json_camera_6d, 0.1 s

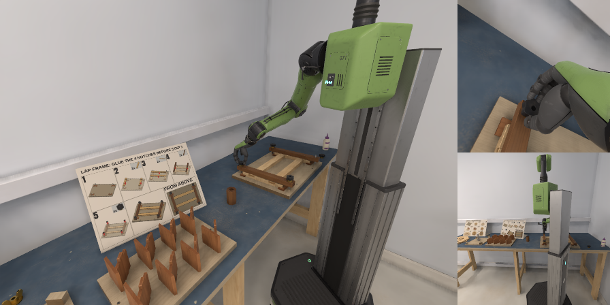R 71 52 1151, 5 94 35, -70 -21 68, 27, tips 12 26 124, 24 67 125, 6 69 125, -10 43 56. Base. Camera 567, -3 -93 -37
{"arm": {"position": [0.071, 0.052, 1.151], "rotation": [-0.709, 0.278, -0.648, -0.704, -0.213, 0.678], "gripper": 0.027, "thumb": [0.012, 0.026, 0.124], "index": [0.024, 0.067, 0.125], "middle": [0.006, 0.069, 0.125], "ring": [-0.010, 0.043, 0.056]}, "base": [0.000, 0.000, 0.000]}

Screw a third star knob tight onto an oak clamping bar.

{"arm": {"position": [0.073, 0.051, 1.153], "rotation": [-0.750, 0.262, -0.607, -0.659, -0.229, 0.716], "gripper": 0.013, "thumb": [0.025, 0.067, 0.105], "index": [0.021, 0.048, 0.118], "middle": [0.005, 0.050, 0.117], "ring": [-0.010, 0.043, 0.056]}, "base": [0.000, 0.000, 0.000]}
